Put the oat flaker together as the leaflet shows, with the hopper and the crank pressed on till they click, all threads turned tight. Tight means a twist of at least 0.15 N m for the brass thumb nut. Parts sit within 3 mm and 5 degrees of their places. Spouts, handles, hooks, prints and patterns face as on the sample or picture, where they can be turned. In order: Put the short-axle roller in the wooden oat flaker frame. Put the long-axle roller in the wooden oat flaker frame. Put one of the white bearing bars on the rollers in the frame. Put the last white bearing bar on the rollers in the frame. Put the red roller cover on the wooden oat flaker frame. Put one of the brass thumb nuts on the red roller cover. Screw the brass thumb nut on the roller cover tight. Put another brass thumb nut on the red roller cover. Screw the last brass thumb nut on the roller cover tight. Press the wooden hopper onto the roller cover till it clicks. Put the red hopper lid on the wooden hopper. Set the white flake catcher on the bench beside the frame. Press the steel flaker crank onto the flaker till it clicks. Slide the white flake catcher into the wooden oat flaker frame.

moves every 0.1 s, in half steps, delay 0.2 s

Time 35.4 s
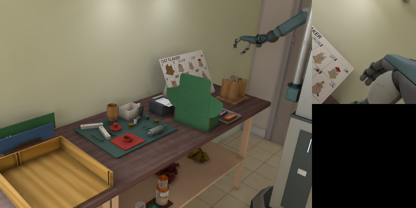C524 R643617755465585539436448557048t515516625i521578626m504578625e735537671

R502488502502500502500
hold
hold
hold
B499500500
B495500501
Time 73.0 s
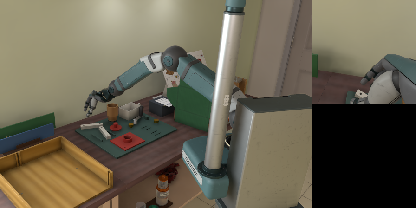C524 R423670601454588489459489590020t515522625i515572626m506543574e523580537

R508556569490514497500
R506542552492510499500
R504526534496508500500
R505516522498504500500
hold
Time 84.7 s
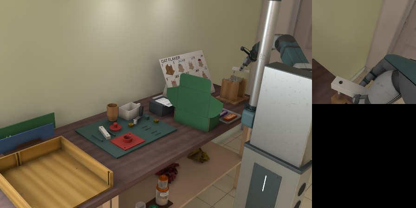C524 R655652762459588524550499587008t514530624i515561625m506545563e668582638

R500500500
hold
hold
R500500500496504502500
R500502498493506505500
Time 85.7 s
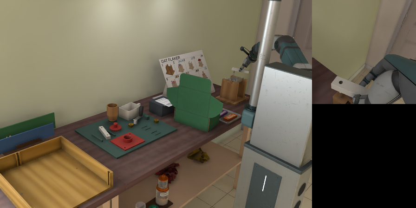C524 R654653762457587523552503585008t514530624i515561625m506545563e668583638

R502504498506498497500
R500506498
R500510500
R500514500
R500514500
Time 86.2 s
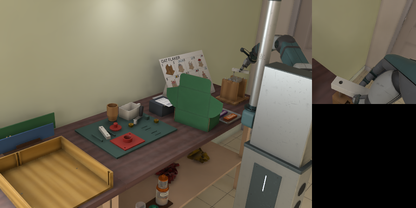C524 R654654761458587525551500586008t514530624i515561625m506545563e668582638

Rt502510497
hold
hold
R502502500498500500500
R500502500494502501500
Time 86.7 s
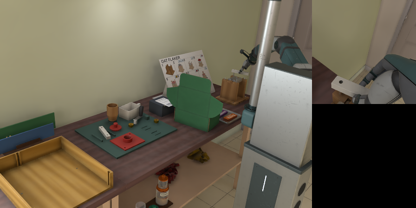C524 R654657762458587525551500586008t515530624i515561625m506545563e668583639

R500508500
R500512498
R500508498
R500502500
hold
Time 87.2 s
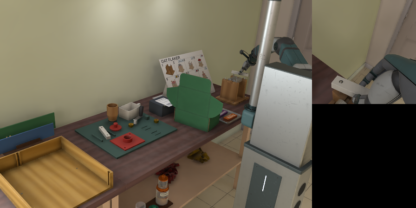C524 R654659761457588523552503586008t515530624i515561625m506545563e668585639

hold
R500500496500500500500t501509498i501491498
R495500493t501507498i501493498
R493498491t501505499i501494499
R493498491t500504499i501495498m500500501
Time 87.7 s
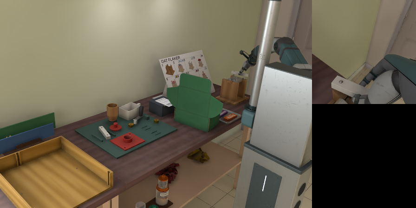C524 R654659761457587523552503586008t515530624i515562626m506545563e668585639

R493498491500498500500i501495499m500499502
R493500491t499503500i501495499m500499503
Rt498503499i501495499m500499503
Rt498502500m500500503
R498500498i501495499m500500503
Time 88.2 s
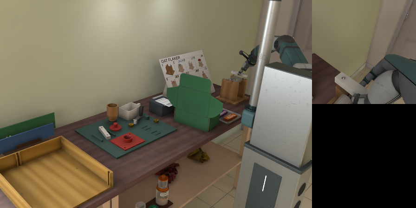C524 R653659759457587523551503586009t517530624i515563626m506544565e667583638

hold
Rm500500502
R500500500
R500504500
R500508500m500500501
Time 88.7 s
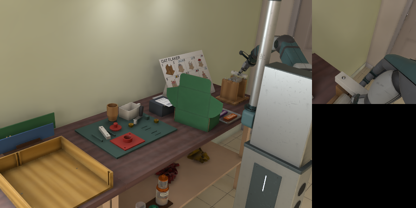C524 R653659759457587523551503586009t516529625i515563626m506543569e667582638

R500512498t498502499i500496499
R498516498
R498516498
R498508500
hold
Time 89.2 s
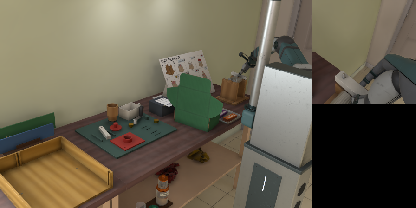C524 R653662759457588523551503586009t516529624i515562626m506543570e667583639

hold
Ri501497499
Rt499501500i500499500
Rt500499500i500501500
Rt500496500i500503500
Rt500494500i500505500
Rt500493500i500509499m500500502
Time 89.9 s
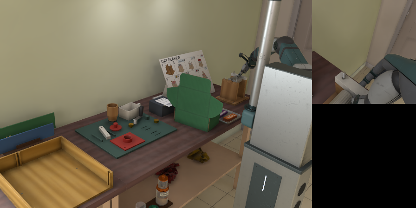C524 R653663759457588523551503586012t516527624i515564626m506544570e667584639

Rt500497500i500507500
Ri500503500m500500502
R502494498m500500502
R503464496m500500502
R501430492502500500500m500500502
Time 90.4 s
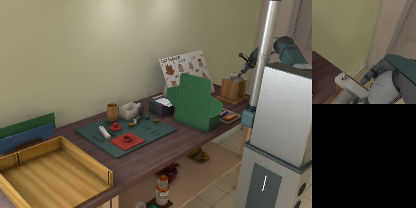C524 R653663759457588523551503586021t516522624i515572626m506543572e667584639

R480414486508494497500
R455414481515488494500
R437418481519484494500
R429422478521480491500
R427424479521480491500
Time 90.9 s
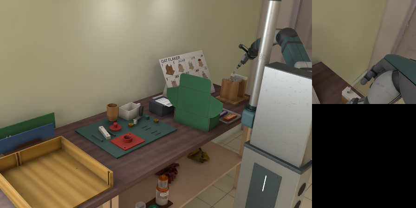C524 R647644756458587527546494589020t516522624i515571626m507543574e666573633

R425424479521482493500
R425426479521482493500
R429428478521482493500
R440438483519486494500
R454454487514490496500
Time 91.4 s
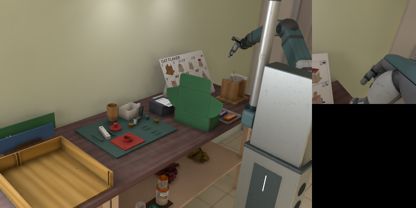C524 R628623751459583537528473592020t516522624i515571626m507543574e660560623

R469470492510494499500
R479484494506496499500
R490492497
hold
hold
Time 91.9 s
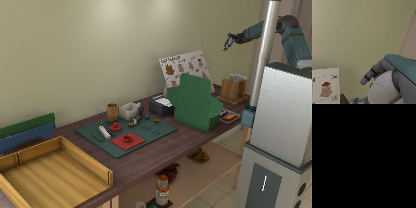C524 R618613748458580543520462590020t516522624i515571626m507543574e657556618

Rt499500500
Rt499494501i500509500m499501505
Rt498475500i500529496m498511522
Rt500455492i501546488m497546540
Rt500452484i506547482m498577530
Rt500465483i506531485m500575510
Rt498483488i504515491m501547493
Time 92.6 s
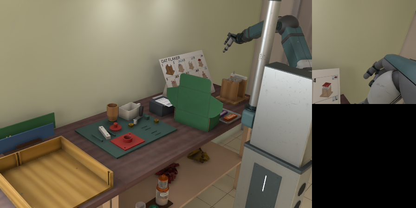C524 R618613748458580543520462590062t514499625i515598623m505555598e657556618

Rt500493493
R500498498
hold
B496500501
B490500502
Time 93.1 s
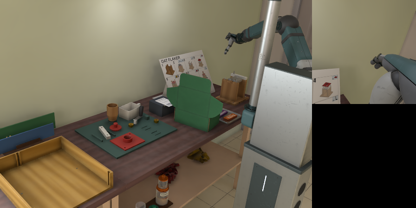C524 R618613748458580543520462590096t515464607i521629607m504630608e657556618

B482500504
B475500506
B468500507
B462500508
B456500510
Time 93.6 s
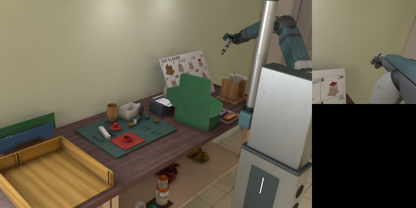C524 R611613743457580542520463591096t515463606i521629607m504630608e651556613

B450499511
B445499512
B440499511
B437499511
B434499512
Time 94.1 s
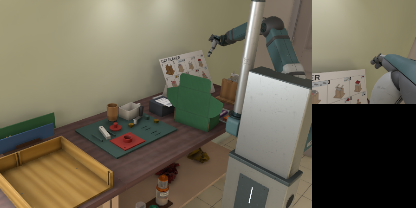C524 R585613725456580541516463591096t515463606i521629607m504630608e630556597

B431499513
B429499513
B428499514
B429499514
B430499513
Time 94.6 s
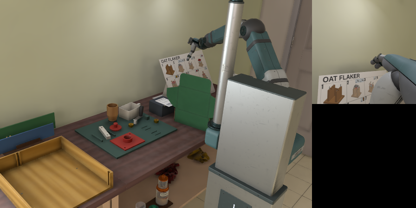C524 R545613693454580538511462592096t515463606i521629607m504630608e594556565

B431499513
B432499513
B435499512
B439499511
B443499511
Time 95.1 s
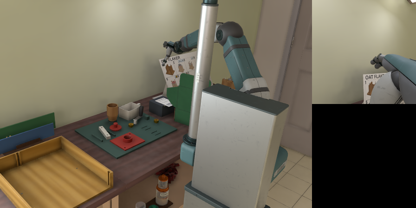C524 R513613665452580536507462592096t515463606i521629607m504630608e571556542

B448500510
R500500500 B454500508
B460500509
B466500508
B472500506
